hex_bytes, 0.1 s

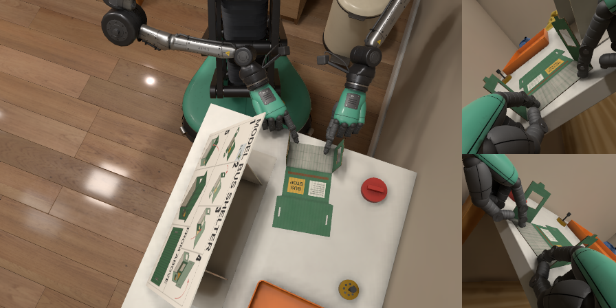R 85 1065 429, 17 92 -34, 44 -38 -81, 0, tips 33 78 95, 29 111 121, 5 41 64, -10 38 59, -22 38 54. L 233 1065 405, -11 92 -37, 27 39 88, 0, tips 33 -79 94, 29 -112 121, 5 -40 64, -10 -38 59, -22 -37 55. Base. Camera 1049, -4 95 32, 100 5 0

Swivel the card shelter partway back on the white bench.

7B67E17F981480A7FBFFF80080080080080080080080080080080080080080080085980F7FA7FB7F57E7FFF80080080080C813807800800800800800800800800800800800800
